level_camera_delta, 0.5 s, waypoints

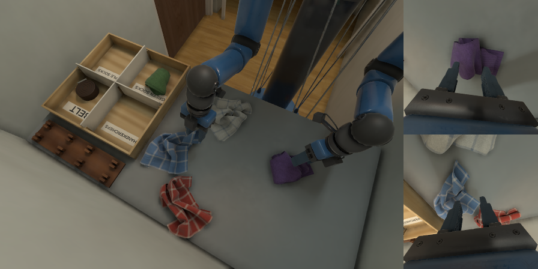R -46 613 252, -13 97 -20, 82 -1 -57, 39. L 297 645 166, -30 95 -6, 93 31 20, 48. Base. Camera 731, -4 93 37, 100 4 0

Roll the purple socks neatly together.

R500462499 L500462500 B500500500
